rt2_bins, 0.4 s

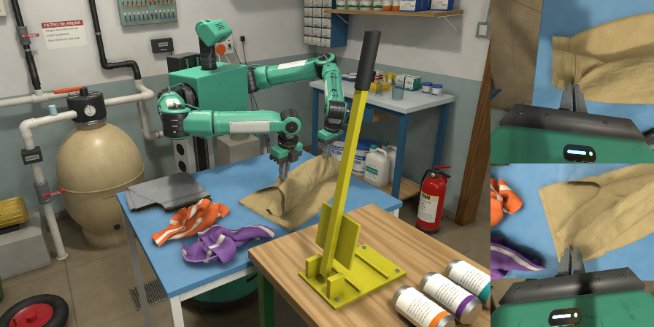R 653 -235 974, -16 2 -99, 17 98 -1, 5. L 620 110 926, -19 4 -98, -17 -99 -1, 4. Base. Camera 1413 -1238 1586, -63 67 -41, 74 67 -5

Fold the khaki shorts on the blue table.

0 93 133 160 131 145 128 255 107 131 143 131 149 128 255 128 128 128
